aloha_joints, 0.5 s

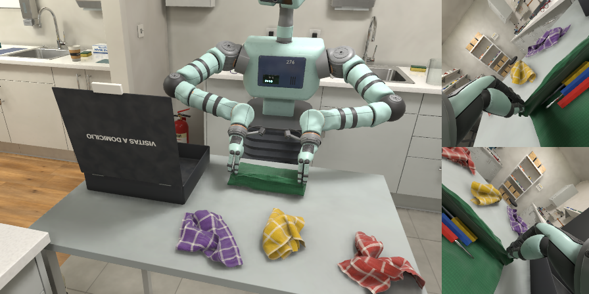R joints 72 47 -77 108 48 -91 119, 557 -109 58, 25 -2 -97, 97 -6 25, 0, tips 11 36 105, 18 41 105, 2 41 105. L joints 64 45 -66 105 43 -83 102, 570 103 59, 26 -2 -97, -96 6 -26, 0, tips 12 -33 105, 18 -42 105, 3 -38 105. Torso joints 250. Base. Camera 1502 36 598, -88 -18 -43, -20 98 1
[1.114, 0.794, -1.160, 1.839, 0.747, -1.447, 1.781, 0.00, 0.012, -0.033, 0.105, 0.018, -0.042, 0.105, 0.003, -0.038, 0.105, 1.257, 0.817, -1.352, 1.884, 0.830, -1.584, 2.080, 0.00, 0.011, 0.036, 0.105, 0.018, 0.041, 0.105, 0.002, 0.041, 0.105, 0.250, 0.000, 0.000, 0.000]

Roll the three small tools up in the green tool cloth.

[0.996, 0.807, -1.206, 1.958, 0.426, -1.487, 1.936, 0.00, 0.016, -0.061, 0.090, 0.016, -0.023, 0.096, 0.005, -0.029, 0.100, 1.160, 0.802, -1.416, 1.986, 0.564, -1.722, 2.264, 0.00, 0.017, 0.066, 0.091, 0.016, 0.023, 0.096, 0.004, 0.032, 0.100, 0.250, 0.000, 0.000, 0.000]
